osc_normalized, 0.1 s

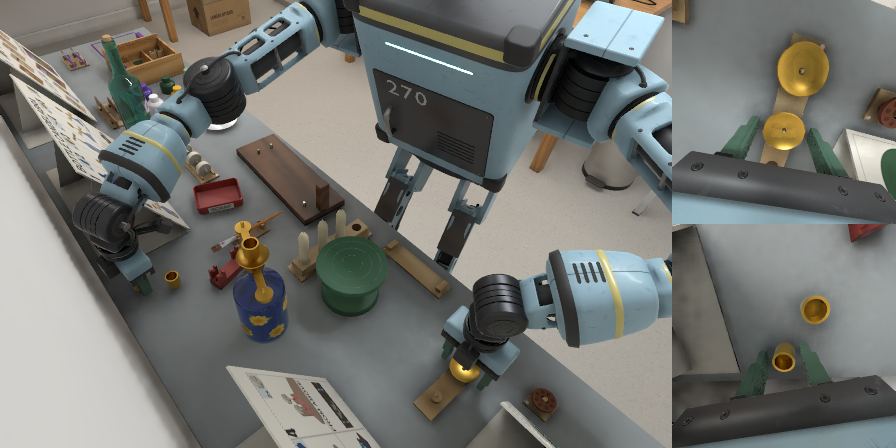R 660 -308 26, -2 -9 -100, 9 99 -9, 42. L 414 299 25, 0 0 -100, 17 99 0, 67. Base. Camera 831 309 776, -54 -40 -74, -61 79 2

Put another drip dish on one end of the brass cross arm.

[0.000, 0.000, 0.000, 0.000, 0.000, 0.000, 0.23, 0.000, 0.000, 0.000, 0.000, 0.000, 0.000, 0.51, 0.000, 0.000, 0.000]
